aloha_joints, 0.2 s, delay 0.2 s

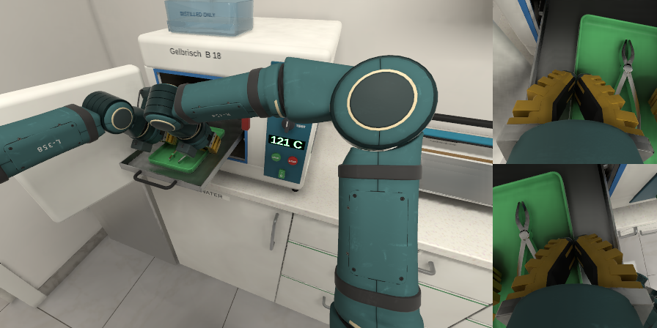R joints 4 27 37 99 109 -79 102, 578 -145 186, 39 -45 -80, -75 -67 0, 0. L joints 13 46 57 85 121 -41 10, 665 -52 187, 50 -51 -70, -71 -71 1, 0. Torso joints 25. Camera 89 -35 523, 71 -32 -63, -41 -91 0
[0.230, 0.799, 0.993, 1.484, 2.111, -0.721, 0.173, 0.00, 0.069, 0.466, 0.639, 1.724, 1.897, -1.383, 1.784, 0.00, 0.025]

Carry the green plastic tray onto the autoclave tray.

[0.229, 0.798, 0.983, 1.494, 2.101, -0.707, 0.189, 0.13, 0.070, 0.470, 0.636, 1.730, 1.892, -1.376, 1.792, 0.13, 0.025]
